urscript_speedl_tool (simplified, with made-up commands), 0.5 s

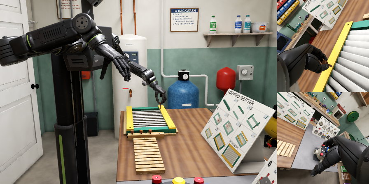R -84 126 818, 0 100 0, 95 0 -33, 81, tips 13 -10 103, 18 89 104, 3 90 105, -11 90 102, -24 88 86. L 140 414 1556, 0 100 0, -89 0 45, 10, tips 13 -27 104, 20 -48 105, 5 -51 105, -8 -35 47, -18 -35 43. Base. Camera 539, 0 21 98, 100 2 0

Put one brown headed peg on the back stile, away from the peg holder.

right: speedl(in_tool([0.001, 0.000, 0.000, 0.00, 0.00, 0.00]), a=5)
right: rq_move(0)
right: set_thumb([0.000, 0.000, 0.000])
right: set_index([0.000, 0.000, 0.000])
right: set_middle([0.000, 0.000, 0.000])
right: set_ring([0.000, 0.000, 0.000])
right: set_little([0.000, 0.000, 0.000])
left: speedl(in_tool([-0.174, 0.068, 0.003, -0.01, 0.02, 0.00]), a=5)
left: rq_move(255)
left: set_thumb([0.000, 0.000, 0.000])
left: set_index([0.000, 0.000, 0.000])
left: set_middle([0.000, 0.000, 0.000])
left: set_ring([0.000, 0.000, 0.000])
left: set_little([0.000, 0.000, 0.000])
set_base([0.000, 0.000, 0.000])
